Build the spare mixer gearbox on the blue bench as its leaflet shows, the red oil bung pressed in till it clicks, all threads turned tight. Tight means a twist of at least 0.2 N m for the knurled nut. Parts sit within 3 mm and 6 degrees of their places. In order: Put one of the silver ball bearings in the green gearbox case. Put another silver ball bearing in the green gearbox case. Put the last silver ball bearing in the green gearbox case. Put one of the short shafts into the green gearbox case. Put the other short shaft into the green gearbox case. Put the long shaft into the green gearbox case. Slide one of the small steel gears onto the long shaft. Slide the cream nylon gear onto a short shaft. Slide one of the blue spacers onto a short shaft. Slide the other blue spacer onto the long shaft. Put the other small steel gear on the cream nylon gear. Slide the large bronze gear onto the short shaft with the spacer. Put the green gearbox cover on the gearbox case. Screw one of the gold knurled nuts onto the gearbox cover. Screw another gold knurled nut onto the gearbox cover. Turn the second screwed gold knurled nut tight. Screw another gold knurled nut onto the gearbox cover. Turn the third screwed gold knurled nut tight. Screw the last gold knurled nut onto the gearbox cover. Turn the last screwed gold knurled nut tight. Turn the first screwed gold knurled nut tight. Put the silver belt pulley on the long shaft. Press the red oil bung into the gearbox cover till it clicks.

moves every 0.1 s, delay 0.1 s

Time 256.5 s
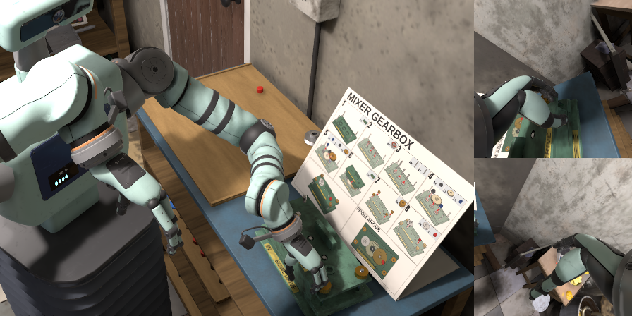C540 R471635372500600500580500440081t513490603i518589604m503590605e390609349 L534728419501600500416501554036t513486604i520436605m506440604e512703504

L508500512
L509500510m499497501
L510501509i500497501m499496502
L512501506i500494501m500495501
L513500502i500492501m501495501
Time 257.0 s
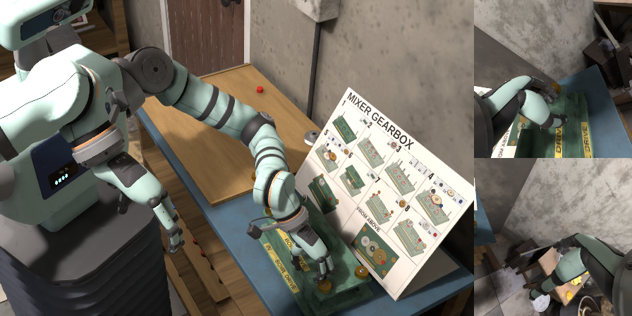C540 R472635373500600500580500440081t513490603i518589604m503590605e391609349 L538728425500600500416501554032t513486604i520442604m504440605e513702510

L513500497i500489501
L510500492i501488501
L505500488i502487501
L500500487i502490501
L495498487
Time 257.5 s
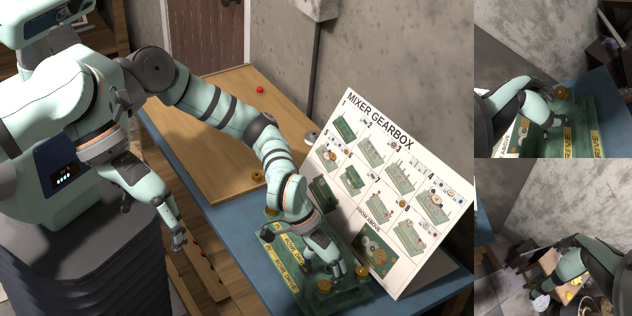C540 R473635373499600500580500440081t513490603i518589604m503590605e391609349 L544729422500600500415500553039t513486604i519432605m505436605e514701507

L493497488
L493497491i500505500
L491498491i500507499
L489499492
L488498495m501505499
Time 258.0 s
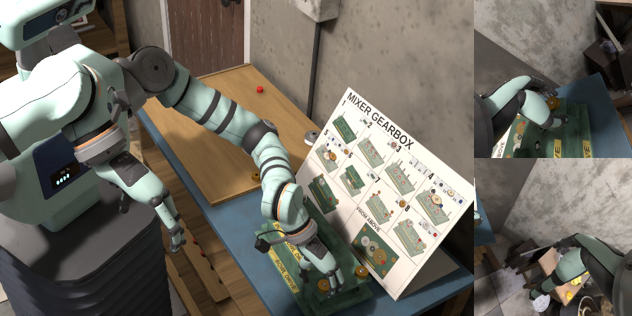C540 R472635373500600500580500440081t513490603i518589604m503590605e391609349 L541729416500600500415500553041t513486604i520434605m505431606e513701502

L486498499m501507499
L486499503m500509498
L489498509m499511498
L494498513m498511498
L499499514m498509498
